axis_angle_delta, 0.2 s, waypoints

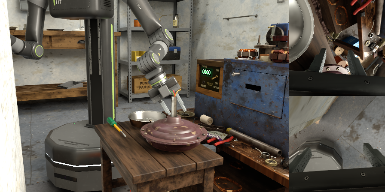R 424 -234 624, 0 0 -100, 0 -100 0, 110. L 319 584 523, -13 50 -85, -33 79 52, 44. Camera 1217 816 778, -91 -36 -21, -37 93 0

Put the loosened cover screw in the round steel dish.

right position: -0.1 0.0 0.0; rotation: 0.82 -0.57 -0.01 0.1
left position: 7.6 -5.4 2.5; rotation: -0.47 -0.37 0.80 42.9
